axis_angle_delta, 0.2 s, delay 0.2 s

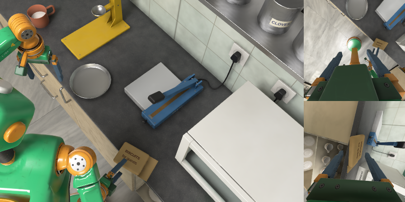R 164 -269 33, 75 -44 -50, 45 -22 87, 70. L 328 -30 440, 0 0 -100, 0 -100 0, 80. Camera -175 -359 1281, 47 -1 -88, 6 -100 4

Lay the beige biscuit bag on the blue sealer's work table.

right position: 2.6 -1.1 -1.0; rotation: -0.04 -0.30 0.95 0.5
left position: 0.0 0.0 0.0
